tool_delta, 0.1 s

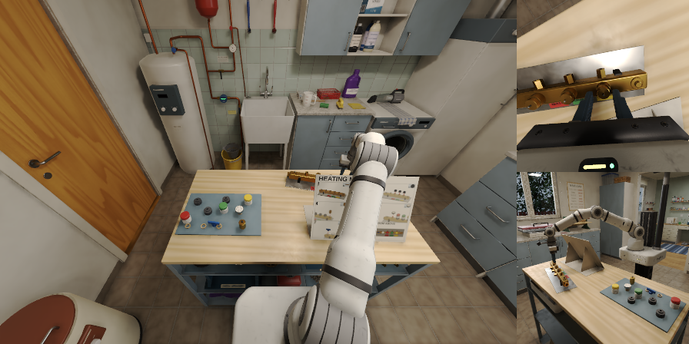R 478 652 688, 0 100 1, 95 0 -32, 34. Base. Head 0 42. Camera 753, 0 67 74, 100 0 0

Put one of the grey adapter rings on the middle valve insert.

R488469477500500498500 B500500500
